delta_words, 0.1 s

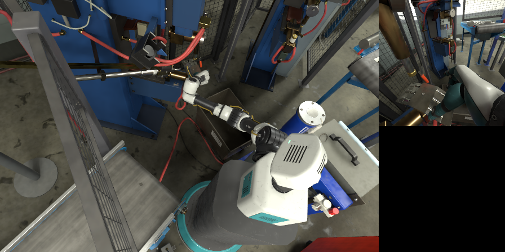R 171 1186 938, -17 72 68, 93 -11 34, 72, tips 15 -12 123, 15 106 124, 6 44 80, -10 40 68, -22 38 64. Camera 2114, 9 90 43, 100 -9 0

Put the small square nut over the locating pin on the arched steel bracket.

R left 1 near 2 ccw 1 close 2t500506501i500495501m500500495r500500499l501500497
